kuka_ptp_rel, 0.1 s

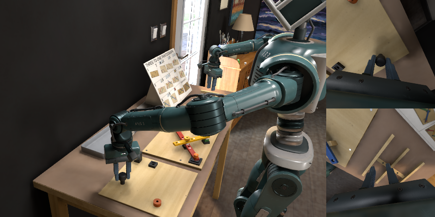R joints 76 80 -88 109 -96 80 -20, 389 -400 98, 0 0 -100, 76 -65 0, 30. L joints 85 61 -109 78 92 -67 -33, 490 427 34, 1 1 -100, 77 64 1, 26. Torso joints 491. Base. Camera 102 1058 642, 33 -84 -43, -92 -39 4

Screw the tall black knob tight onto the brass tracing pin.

R: PTP_REL {A1 -0.01, A2 0.08, A3 0.00, A4 0.06, A5 0.00, A6 -0.04, A7 -0.02}
L: PTP_REL {A1 1.14, A2 0.87, A3 0.23, A4 2.26, A5 -0.56, A6 -1.18, A7 1.91}
L: GRIP(0.0)
